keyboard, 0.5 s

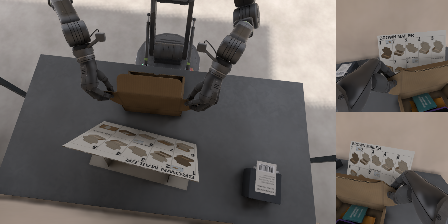R -198 678 282, 51 83 -22, -24 -11 -96, 0, tips 15 41 124, 17 53 125, 5 53 125, -12 53 121, -28 51 109. L 85 677 249, -55 83 -10, -1 11 99, 0, tips 16 -39 124, 23 -51 126, 5 -52 124, -12 -51 122, -28 -48 109. Base. Camera 1655, 1 95 30, 100 -1 0

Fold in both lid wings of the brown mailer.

R> d5 w11 e24 index -1 -2 -1 little 1 -2 -1 L> a2 r1 w11 q24
